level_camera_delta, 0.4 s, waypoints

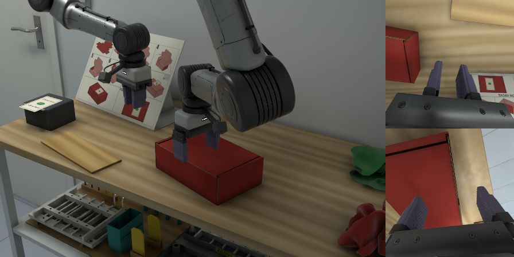R 9 508 993, 0 100 0, -76 0 -65, 89. L -159 459 1182, 0 100 0, -65 0 76, 28. Base. Camera 1472, 0 42 91, 100 0 0

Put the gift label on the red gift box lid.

R501459501500500500442 L501500500
